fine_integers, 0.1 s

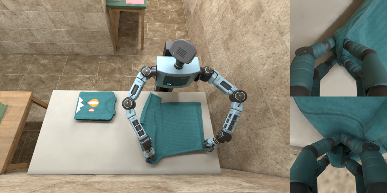R 690 -184 36, 52 24 -82, -42 91 0, 0, tips 19 -1 130, 19 7 133, -19 4 132, -19 -14 132. L 600 275 37, 30 -30 -91, -71 -71 -1, 0, tips 19 5 132, 19 -9 132, -19 -8 133, -19 8 133. Base. Camera 662 -273 1226, -40 3 -91, 0 100 3
69023,-18425,3574,-5542,24803,1680,0,1857,-62,12999,1857,742,13262,-1857,360,13176,-1857,-1404,13183,59984,27522,3669,26941,-11206,6029,0,1881,541,13195,1857,-922,13219,-1857,-827,13287,-1857,771,13296,0,0,0

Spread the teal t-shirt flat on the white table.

69049,-18441,3571,-5518,24807,1682,2911,1857,-3884,13506,1857,3485,13310,-1857,3013,13327,-1857,-3859,13335,59998,27523,3664,26938,-11210,6028,0,1862,-3537,9524,1857,4245,7149,-1857,4251,7100,-1857,-4310,7106,6,0,0
